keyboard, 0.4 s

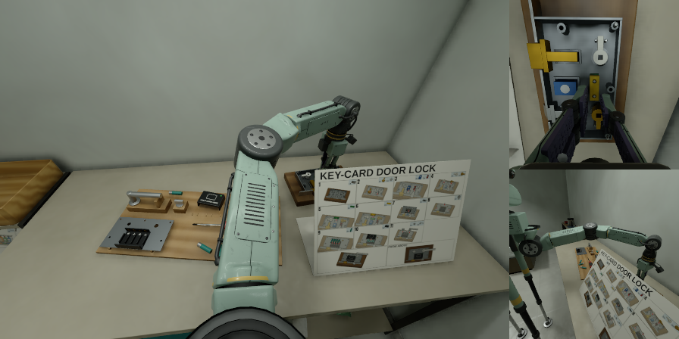R 274 512 580, -1 100 0, -20 0 98, 18. Base. Camera 1349, 0 66 75, 100 0 0

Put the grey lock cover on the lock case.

> a39 r35 s16 e12 z40
